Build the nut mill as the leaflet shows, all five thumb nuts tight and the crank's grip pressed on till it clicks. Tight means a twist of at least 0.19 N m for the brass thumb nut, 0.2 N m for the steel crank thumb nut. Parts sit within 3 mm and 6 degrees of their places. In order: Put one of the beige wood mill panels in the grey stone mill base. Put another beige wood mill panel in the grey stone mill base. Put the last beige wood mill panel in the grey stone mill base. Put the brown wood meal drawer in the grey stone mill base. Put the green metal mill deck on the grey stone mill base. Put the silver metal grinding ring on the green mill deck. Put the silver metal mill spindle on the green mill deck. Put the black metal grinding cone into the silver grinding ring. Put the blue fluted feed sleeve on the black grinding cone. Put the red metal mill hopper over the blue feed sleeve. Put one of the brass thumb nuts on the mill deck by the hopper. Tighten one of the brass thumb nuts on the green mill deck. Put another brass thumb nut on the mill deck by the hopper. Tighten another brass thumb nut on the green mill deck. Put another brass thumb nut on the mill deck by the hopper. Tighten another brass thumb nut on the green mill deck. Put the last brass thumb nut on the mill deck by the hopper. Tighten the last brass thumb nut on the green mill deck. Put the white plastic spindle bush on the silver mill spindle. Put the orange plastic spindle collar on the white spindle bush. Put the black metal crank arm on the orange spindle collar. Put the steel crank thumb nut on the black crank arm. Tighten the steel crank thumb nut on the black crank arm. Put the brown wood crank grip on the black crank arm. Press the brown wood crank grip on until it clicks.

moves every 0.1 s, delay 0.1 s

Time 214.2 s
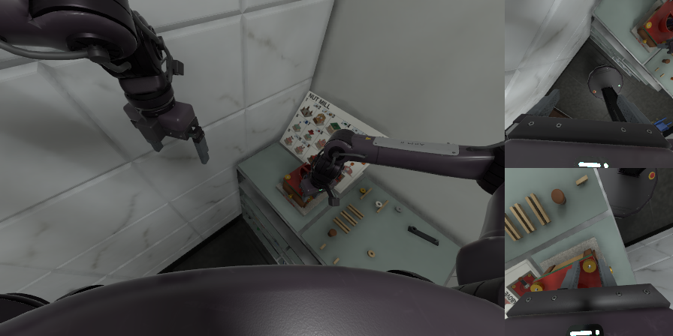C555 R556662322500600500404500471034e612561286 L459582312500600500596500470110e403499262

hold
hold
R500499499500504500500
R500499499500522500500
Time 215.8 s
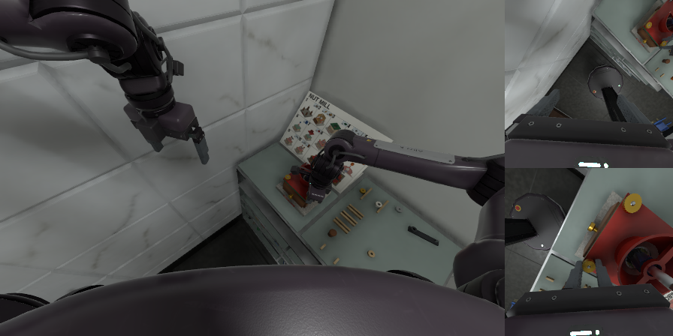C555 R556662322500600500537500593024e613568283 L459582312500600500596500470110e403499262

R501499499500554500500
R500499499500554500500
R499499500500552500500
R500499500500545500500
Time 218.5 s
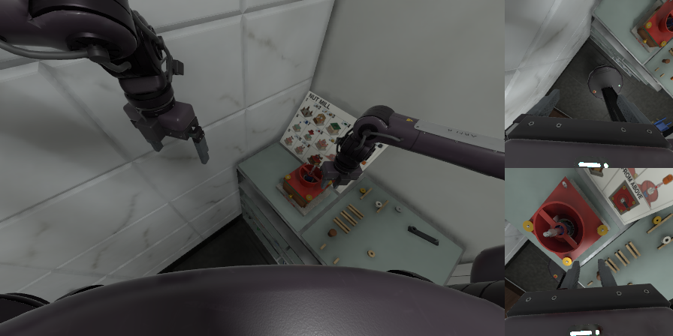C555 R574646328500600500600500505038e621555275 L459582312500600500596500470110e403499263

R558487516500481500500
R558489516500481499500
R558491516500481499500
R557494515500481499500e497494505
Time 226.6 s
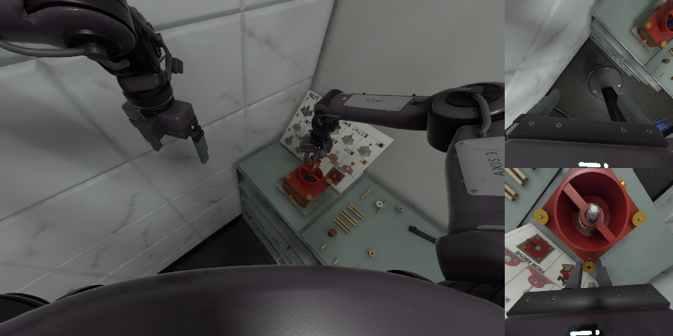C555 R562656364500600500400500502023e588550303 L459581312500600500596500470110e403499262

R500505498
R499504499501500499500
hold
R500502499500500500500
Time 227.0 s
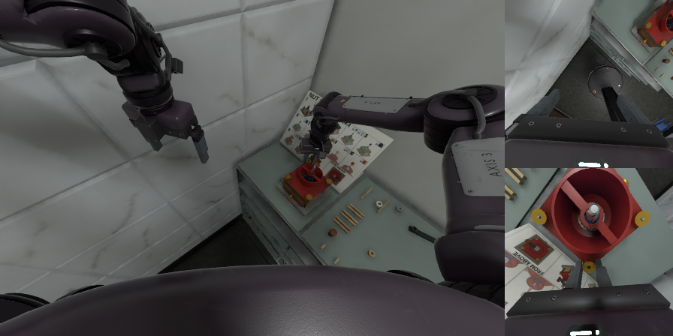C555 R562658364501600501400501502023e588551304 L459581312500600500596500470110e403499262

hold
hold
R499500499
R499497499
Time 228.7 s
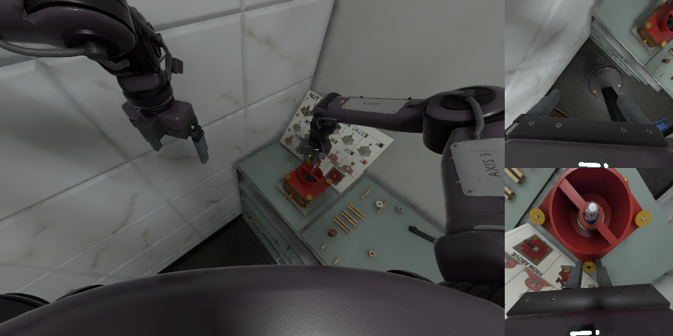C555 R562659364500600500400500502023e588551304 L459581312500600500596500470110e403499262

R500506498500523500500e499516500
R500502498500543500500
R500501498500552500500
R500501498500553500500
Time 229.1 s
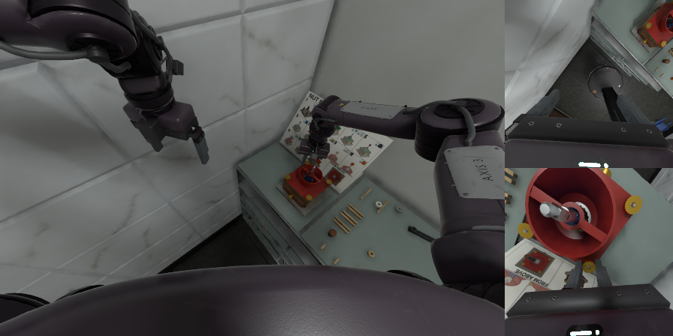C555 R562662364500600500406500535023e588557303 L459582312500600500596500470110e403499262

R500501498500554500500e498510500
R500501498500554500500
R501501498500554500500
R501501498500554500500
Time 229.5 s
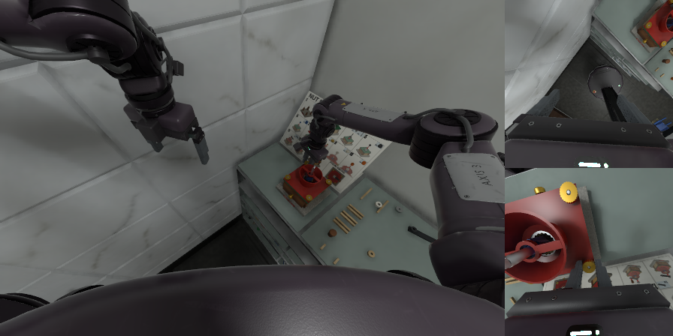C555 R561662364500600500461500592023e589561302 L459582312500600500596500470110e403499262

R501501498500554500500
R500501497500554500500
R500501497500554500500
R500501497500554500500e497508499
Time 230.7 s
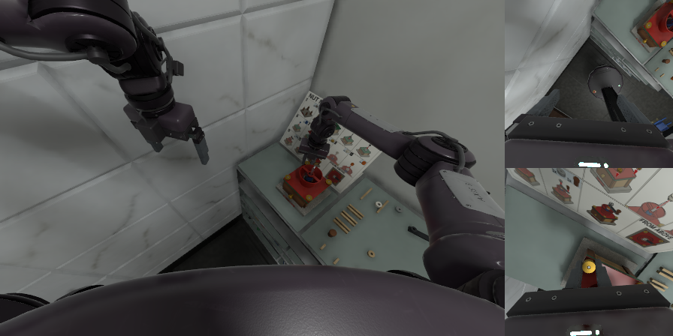C555 R562662365500600500591500458023e590574299 L459582312500600500596500470110e402499262

hold
hold
hold
R499498498500496500500
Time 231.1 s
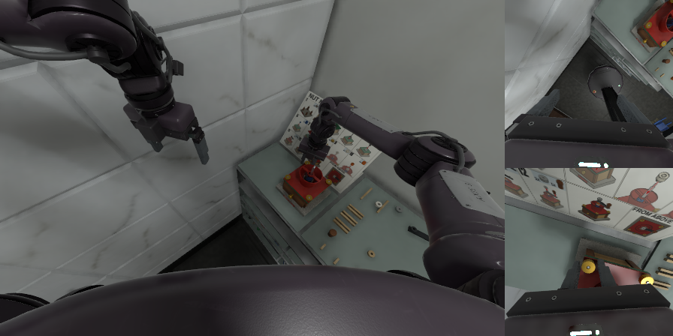C555 R562663364500600500586500449033e590574299 L459582312500600500596500470110e402499262

R499498498500476500500
R500498499500455500500
R500498499500445500500
R499498498500443500500
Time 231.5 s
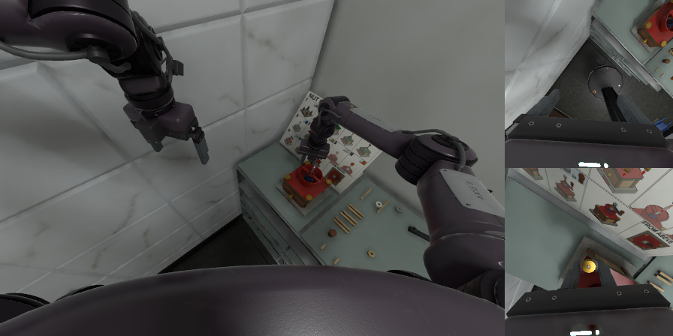C555 R562662364500600500598500482033e590572300 L459582312500600500596500470110e402499262

R500497498500443500500
R500498498500443500500e496489505
R500498499500442500500
R500499499500442500500
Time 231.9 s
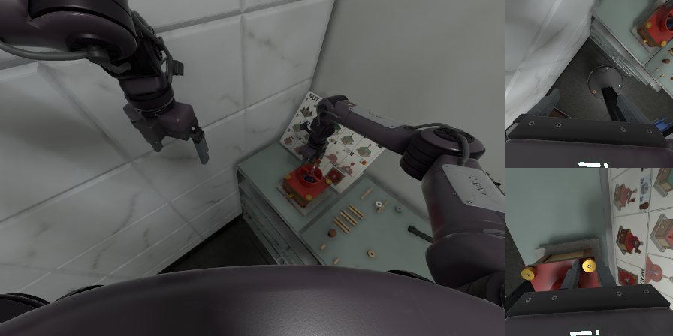C555 R562662364500600500578500563033e590568300 L459582312500600500596500470110e402499262

R500499498500443500500
R500499498500443500500
R500499499501443500500e495488505
R499499499501443500500
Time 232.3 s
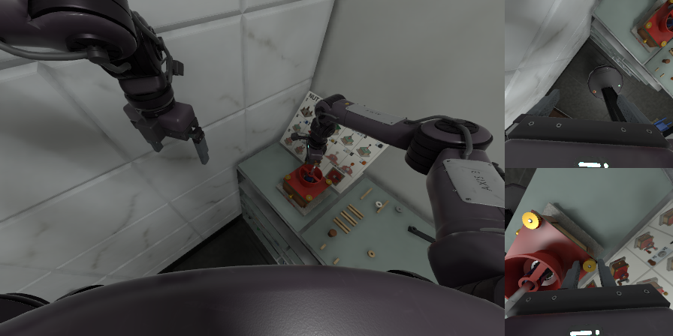C555 R562662364500600500501500600033e590564301 L459582312500600500596500470110e403499262

R499498498500443500500
R499499498500443500500
R499499499500443500500
R500499499500443500500
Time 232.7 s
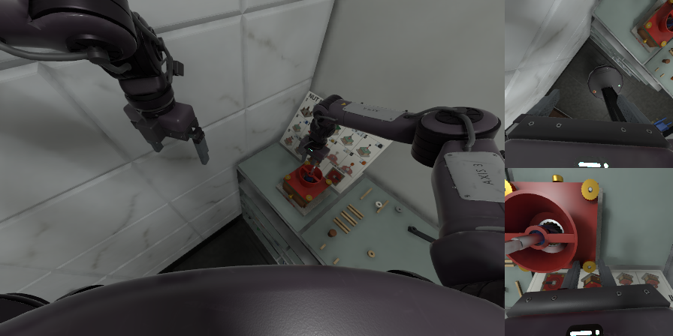C555 R561662364500600500424500565033e589559303 L459582312500600500596500470110e402499262

R500499499500443500500e490487506
R500499498500443500500e492491505
R500498498500443500500e495498502
R500499498500443500500e496501502
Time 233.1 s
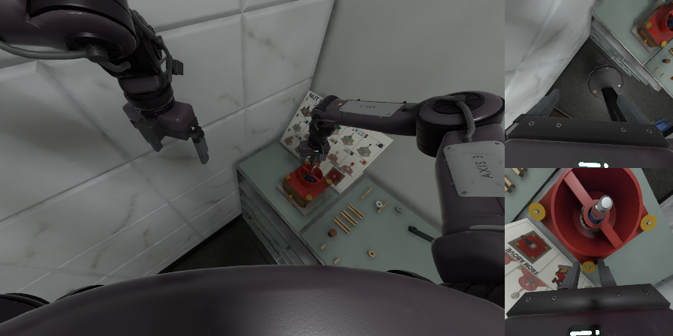C555 R561661364500600500401500484033e587554304 L459582312500600500596500470110e403499262

R500500498500443500500e497504502
R500499499500443500500e497504501
R501499499500443500500e497503502
R500499499500443500500
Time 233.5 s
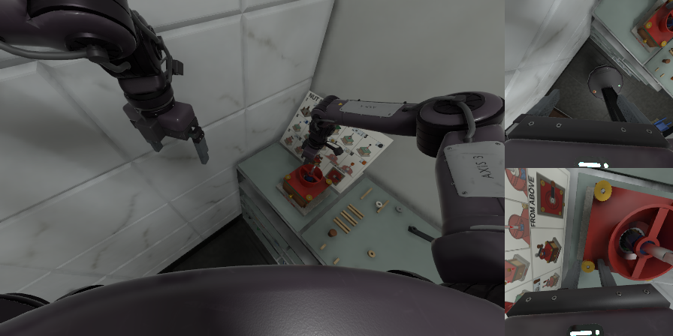C555 R562661364500600500448500414033e587554304 L459582312500600500596500470110e402499262

R500499498500443500500
R499499498500447500467
R499499499500467500500
R500499499500488500500
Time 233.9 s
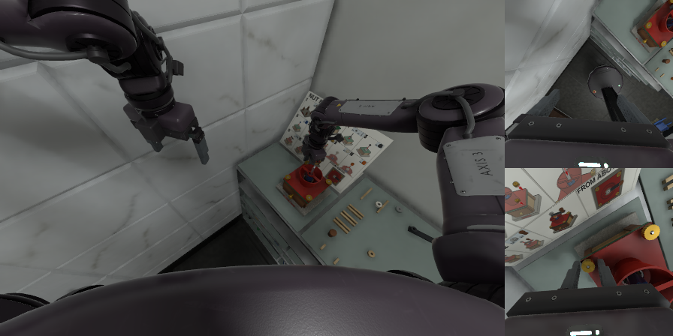C555 R562662364500600500529500404033e585551305 L459582312500600500596500470110e402499262

hold
hold
hold
hold
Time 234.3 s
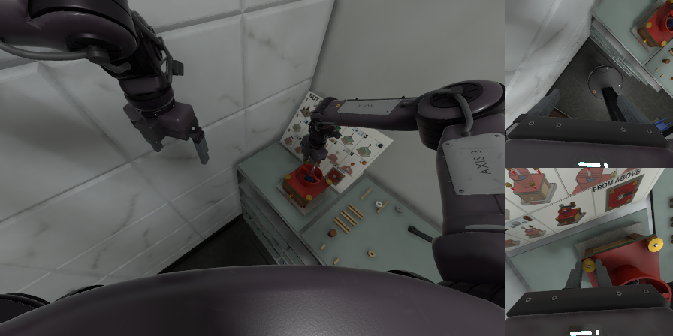C555 R561662364500600500540500408023e585550305 L459582312500600500596500470110e403499262

hold
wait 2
R500499498500524500500
R500499498500549500500
R500499498500557500500
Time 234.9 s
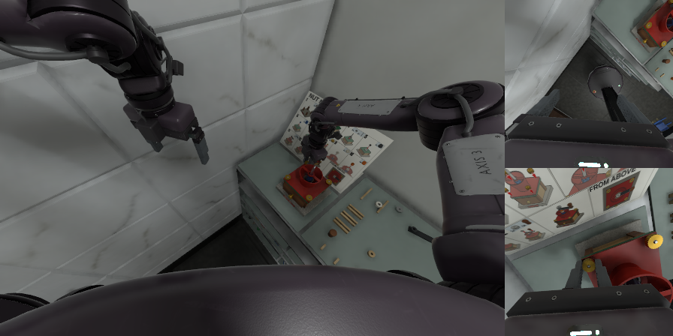C555 R562662364500600500526500403023e585551304 L459582312500600500596500470110e403499262

R500499498500557500500
R500499497500557500500
R500499497500557500500
R500499497500557500500
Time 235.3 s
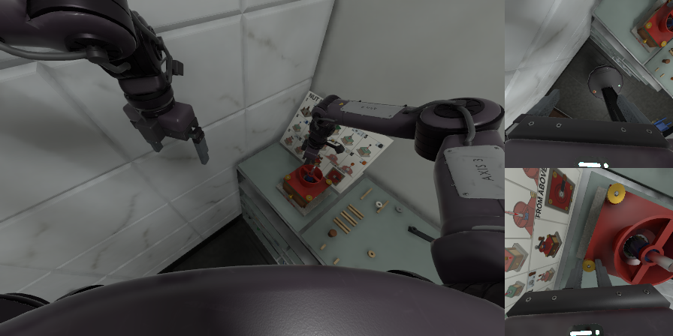C555 R561662364500600500443500418023e588557303 L459582312500600500596500470110e402499262

R500499497500557500500
R500499497500557500500
R500499497500557500500
R500499497500557500500
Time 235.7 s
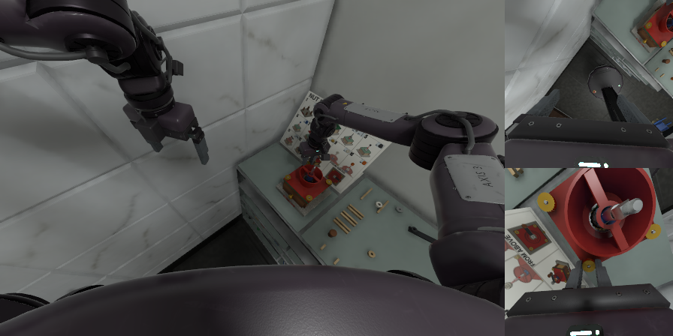C555 R562662364500600500400500490023e590562302 L459582312500600500596500470110e402499262

R500499497500557500500
R500499497500557500500
R499499497500557500500
R499499497500557500500
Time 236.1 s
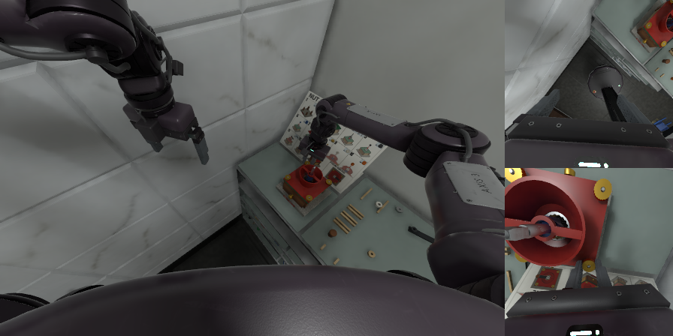C555 R562662364500600500428500570023e591567300 L459582312500600500596500470110e402499262

R499499497500557500500e496508499
R499499497500557500500
R499499497500557500500
R499499498500557500500
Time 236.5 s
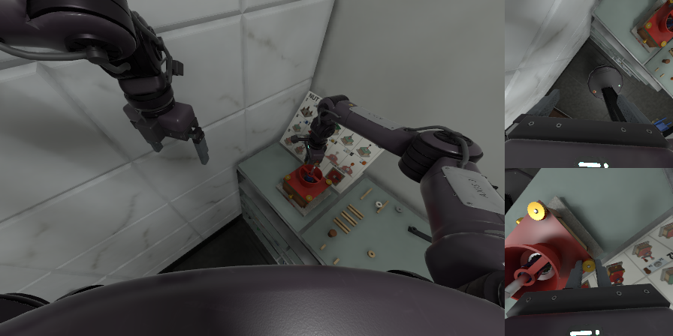C555 R562662364500600500507500600023e591571299 L459582312500600500596500470110e402499262

R499499498500557500500e495505500
R499499498501558500500e497501501
R499499498500557500500e496500501
R499499498500557500500e496499501
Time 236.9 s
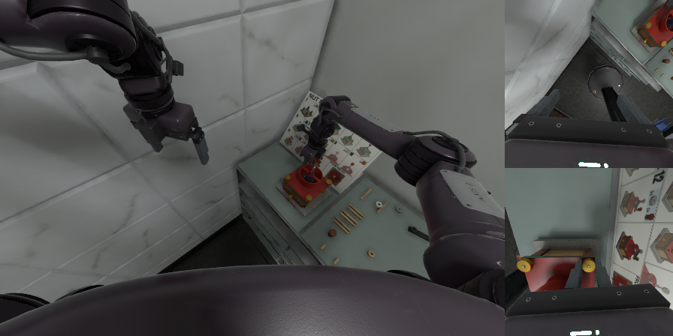C555 R562662364500600500581500558023e591574299 L459582312500600500596500470110e402499262

R500499498500557500500
R500499498500557500500e496500502
R500499498500553500510
R500499498500533500500
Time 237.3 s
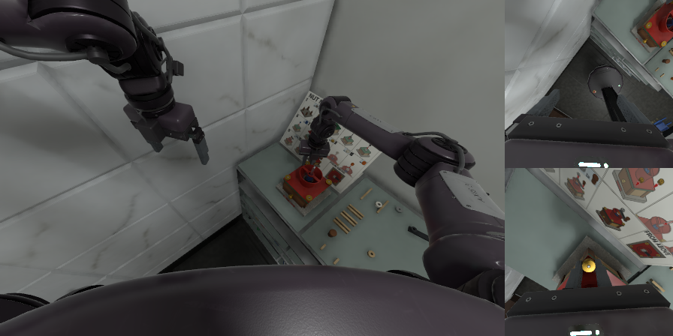C555 R562662364500600500597500476023e590574299 L459582312500600500596500470110e403499262

R500499498500512500500
hold
hold
hold
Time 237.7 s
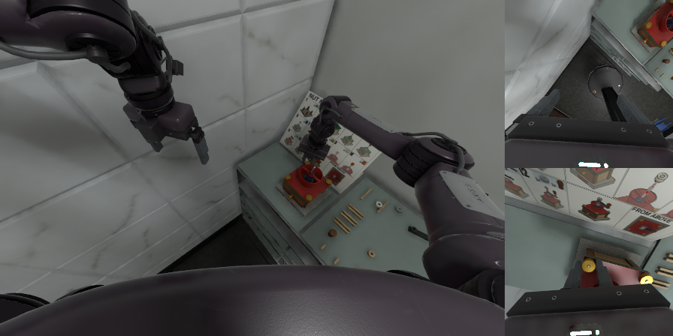C555 R562662364500600500586500449033e590574299 L459582312500600500596500470110e402499262

R499499499501496500500
R499499499501476500500
R500499498500454500500
R500499499500445500500
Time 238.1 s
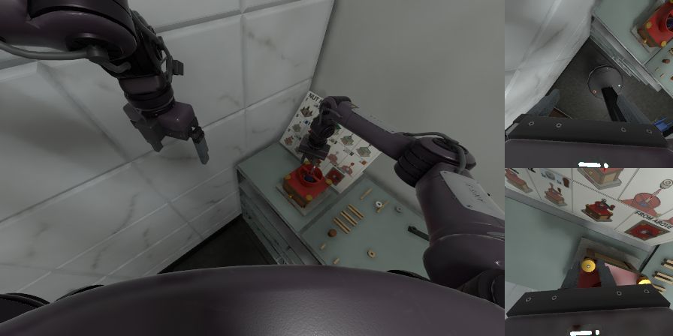C555 R562662364500600500593500463033e591574299 L459582312500600500596500470110e402499262

R500499499500443500500e496489505
R499499498500443500500
R499498499500443500500
R500498499500443500500
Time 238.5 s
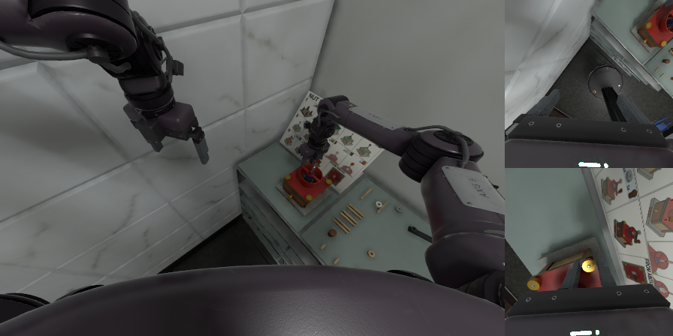C555 R562662364500600500589500545033e591570300 L459582312500600500596500470110e402499262

R500499499500443500500
R500499498500442500500e495489505
R499499498501443500500
R500498499501443500500
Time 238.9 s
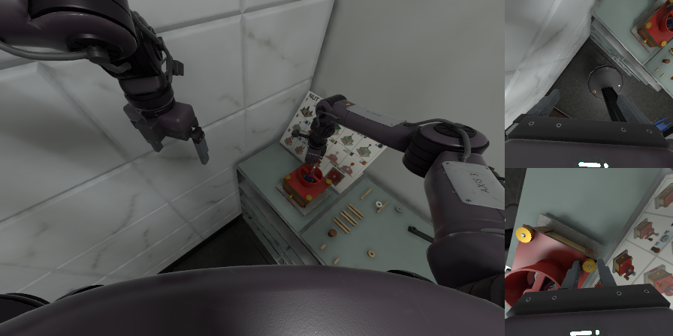C555 R562662364500600500523500597033e590566301 L459582312500600500596500470110e402499262

R500499498500443500500
R499499499500443500500
R499499499500443499500e491489505
R500499499500443500500
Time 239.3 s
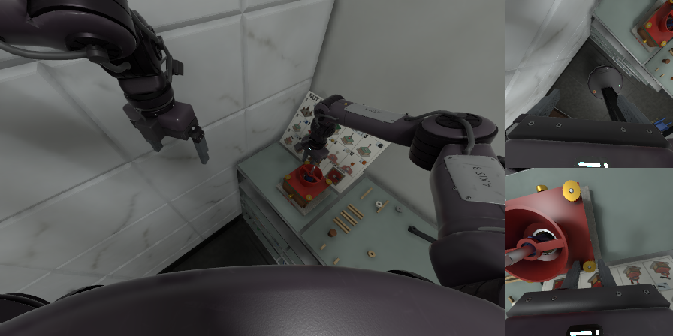C555 R562662364500600500440500580033e590562302 L459582312500600500596500470110e402499262

R500499498500443500500
R500499498501443500500
R500498499501443500500
R500499498500443500500
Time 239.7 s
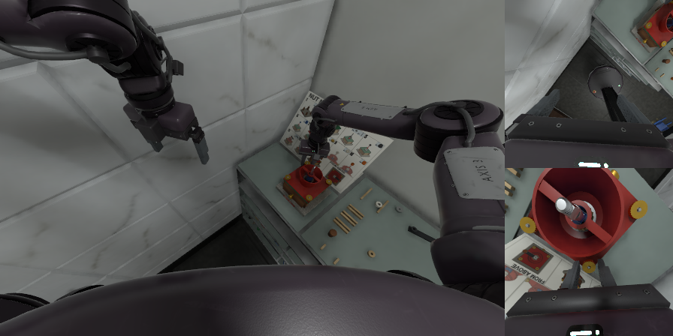C555 R562662364500600500400500506033e588556303 L459582312500600500596500470110e403499262

R500499498500443500500e494497503
R500499499500443500500e497504502
R500500499500443500500e496503502
R500499498500442500500e497502503
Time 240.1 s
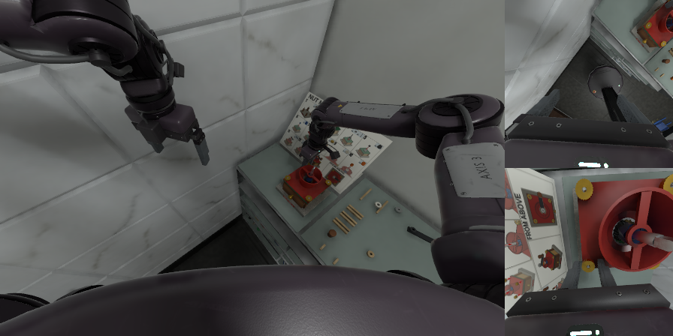C555 R562663364500600500431500428033e587555304 L459583312500600500596500470110e402500262

R500497499500443500500e496501502
R500500498500443500500
R499500498500447500467
R499499499500467500500
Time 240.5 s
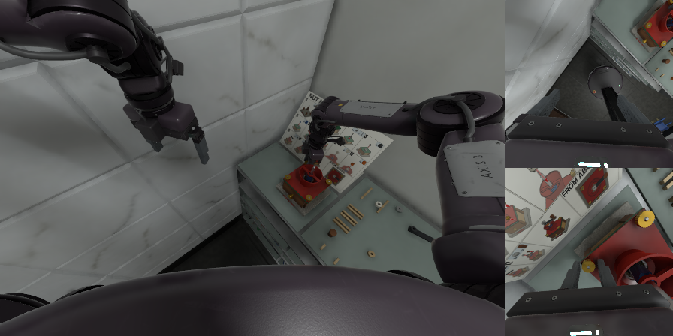C555 R562662364500600500511500401033e586553304 L459582312500600500596500470110e402499262

hold
hold
R501499498500500500500
hold
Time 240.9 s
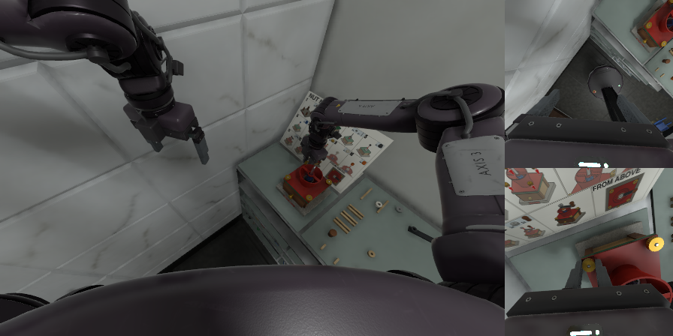C555 R561662364500600500539500408023e585551305 L459582312500600500596500470110e403499262

hold
hold
R501499498500524500500
R501499498500548500500
R501499498500557500500
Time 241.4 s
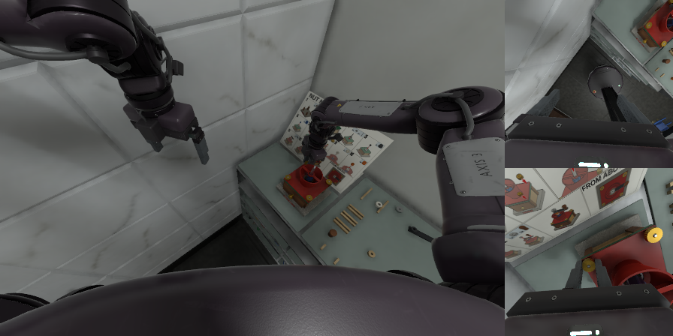C555 R562662364500600500516500401023e586552304 L459582312500600500596500470110e403499262

R501499498500558500500
R501499497500558500500
R501499497500557500500
R500499497500557500500
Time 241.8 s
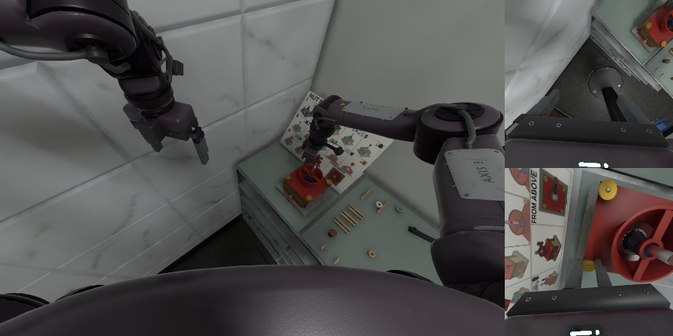C555 R562662364500600500434500425023e589558303 L459582312500600500596500470110e403499262

R500499497500557500500
R500499497500557500500
R500499497500557500500
R500499496500557500500
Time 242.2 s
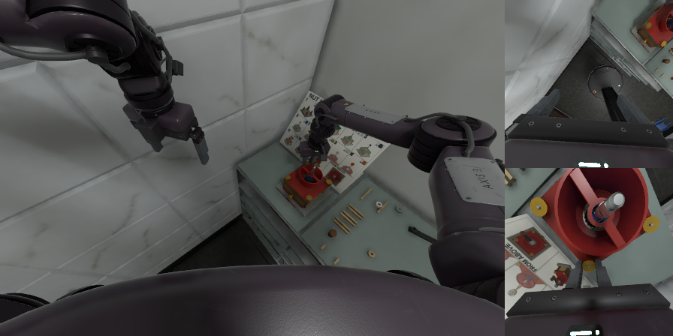C555 R562662364500600501400500501023e590563301 L459582312500600500596500470110e402499262

R500499496500557500500
R499499496499558500500
R499499497500558501500
R499499497500557501500
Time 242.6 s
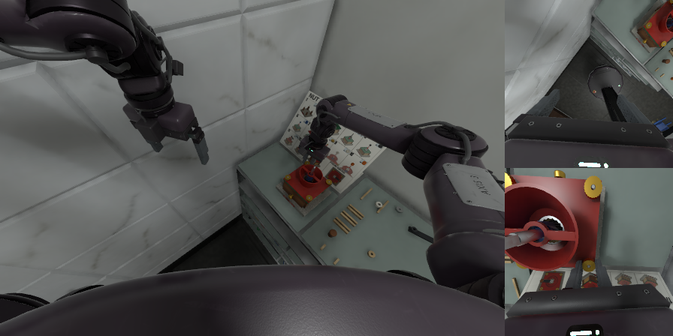C555 R562662364501600500437500578023e591568300 L459582312500600500596500470110e402499262

R499499497500557501500e495508501
R499499497500557500500
R499499497500557500500
R499499498500557500500
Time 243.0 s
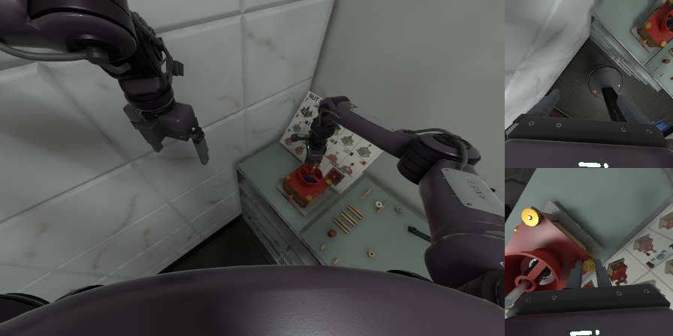C555 R562662364500600500518500598023e591572299 L459582312500600500596500470110e402499262

R499499498500557501500e495501503
R499499498500557501500
R499499498500557500500e495500503
R499499498500557500500
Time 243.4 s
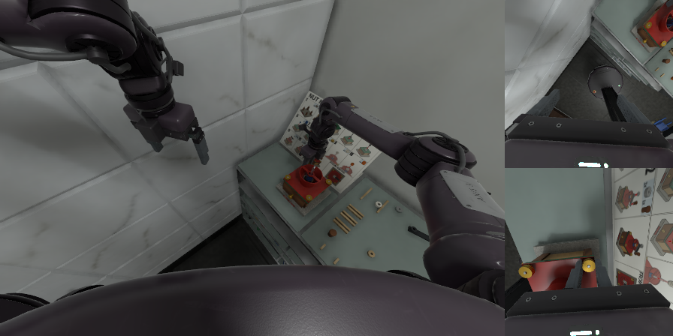C555 R562662364500600500587500549023e591574299 L459582312500600500596500470110e402499262

R499499498500557500500e496499502
R500499499500557500500
R500499499500553500510e495498503
R500499499500534500500
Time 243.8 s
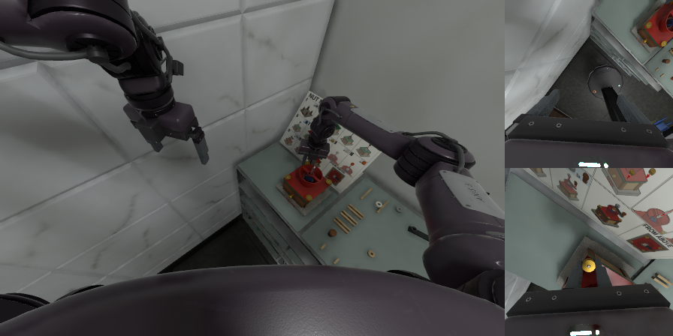C555 R562662364500600500594500467023e590574299 L459582312500600500596500470110e403499262

hold
hold
hold
hold
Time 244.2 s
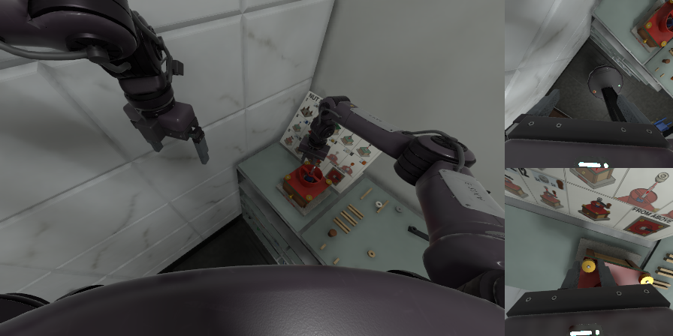C555 R562662364500600500586500449033e590573299 L459582312500600500596500470110e402499262

R499498498501496500500
R499498498501476500500
R500499498500455500500
R500499498500445500500
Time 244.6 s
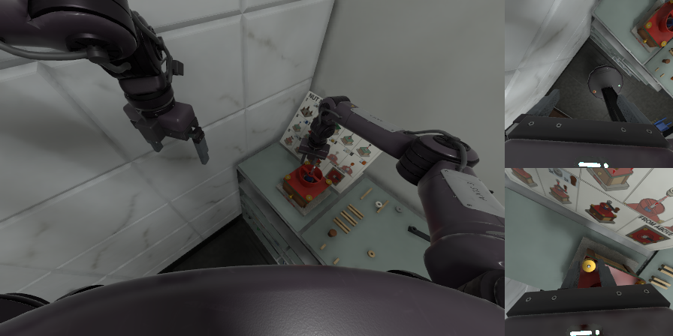C555 R562662364500600500596500472033e591573299 L459582312500600500596500470110e402499262

R500499499500443500500e495489506
R500499499500443500500
R499499499500443500500
R500499498500442499500
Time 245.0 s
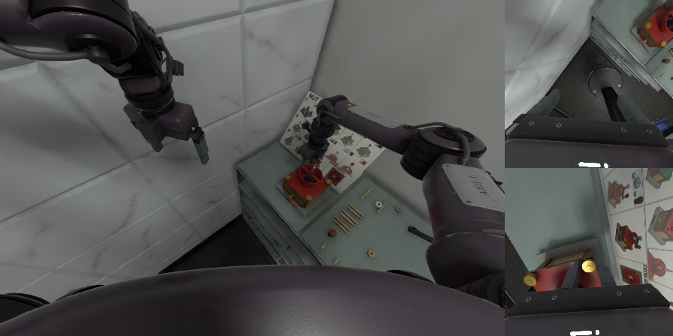C555 R562662364500600500584500554033e591569300 L459582312500600500596500470110e402499262

R500498498500442500500
R500499498500443500500
R499499499501443500500e495489505
R499499499500443500500
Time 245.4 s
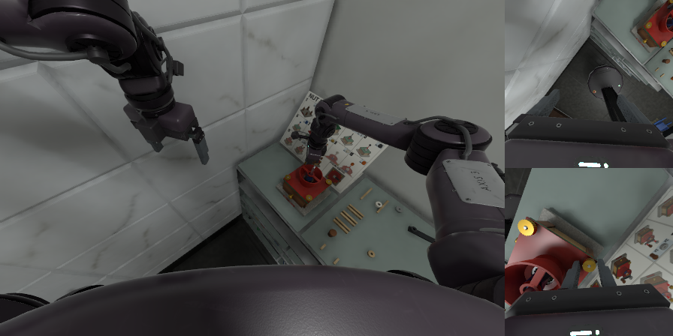C555 R562662364500600500512500599033e590565301 L459582312500600500596500470110e402499262

R500499498500443500500
R500499498500443500500
R500499498500443500500
R499499499500443500500e490487505
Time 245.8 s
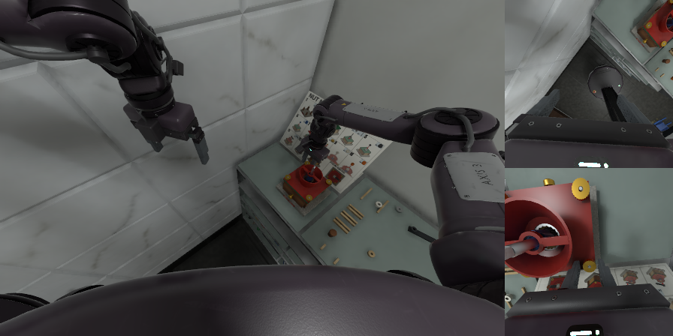C555 R562662364500600500432500573033e589560303 L459582312500600500596500470110e402499262

R500499499501443500500
R500498499501443500500
R500499498500443500500e494496504
R500499499500443500500e495501502
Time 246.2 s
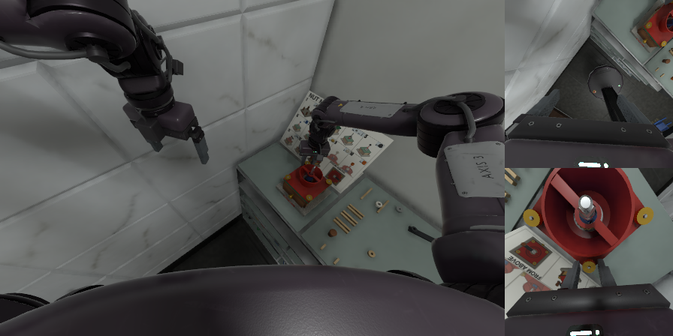C555 R562662364500600500400500495033e587554304 L459582312500600500596500470110e403499262

R500500498500443500500e497504500
R500499498500443500500e497503500
R500499498500443500500e497503502
R500499499500443500500e495501503
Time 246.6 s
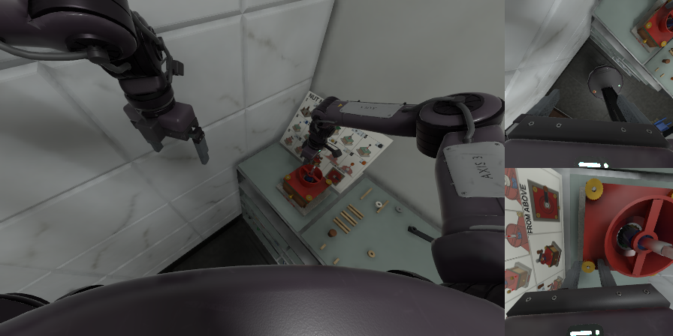C555 R562662364500600500439500421033e587554304 L459582312500600500596500470110e402500262

R500499499500443500500e495501503
R499498499500443500500
R500499498500447500467
R500499499500467500500
